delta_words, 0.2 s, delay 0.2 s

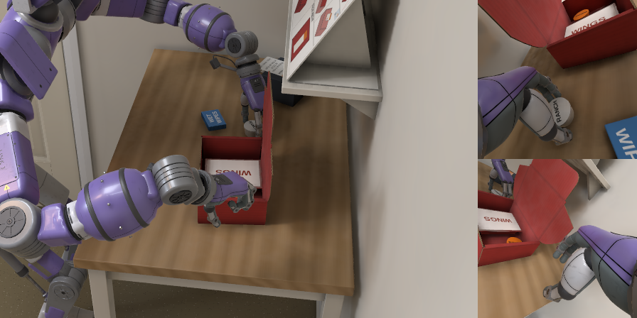R 24 958 1021, 16 98 13, 76 -21 62, 53, tips 15 13 125, 24 81 125, 6 81 126, -10 41 66. L 86 1090 1501, 0 100 0, -51 0 86, 60, tips 15 -9 125, 24 -85 126, 6 -83 125, -10 -40 66. Base. Camera 1892, 3 63 78, 100 -4 0

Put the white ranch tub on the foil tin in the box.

R right 0 close 1t500500500i500500500m500500500r500500499 L right 0 close 18t500495500i500513500m500506500r500500500
